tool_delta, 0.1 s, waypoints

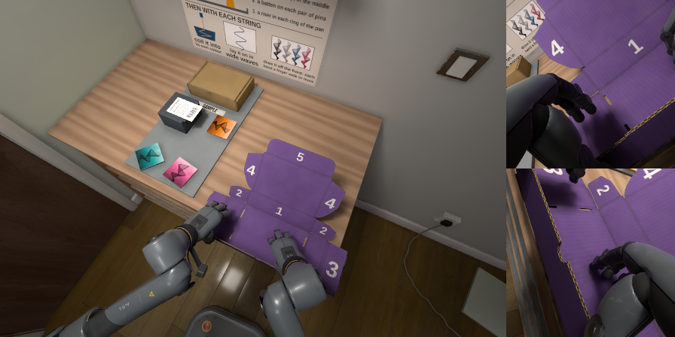R 57 753 74, 3 99 -13, -22 13 97, 96, tips 17 -16 120, 29 108 122, 6 108 121, -18 106 121. L -126 726 165, 10 99 6, -50 11 -86, 66, tips 17 -6 124, 27 -88 125, 6 -88 125, -16 -89 121. Base. Camera 1636, -3 89 45, 100 3 0

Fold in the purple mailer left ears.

R499500510505502501500t500500500i500501500m500504501r500500500 L517460510500498486499t499500500i500500500m500500500r500501500 B500500500
